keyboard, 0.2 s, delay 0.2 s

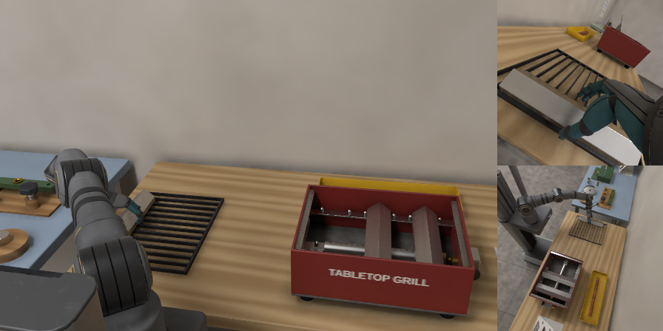R -361 763 1175, 8 94 34, 97 0 -23, 67, tips 13 0 105, 20 79 105, 5 79 105. Base. Camera 1621, -2 47 88, 100 4 0

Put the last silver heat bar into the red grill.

> f2 x13 thumb 0 2 0 index 0 -2 0 middle 0 -3 0
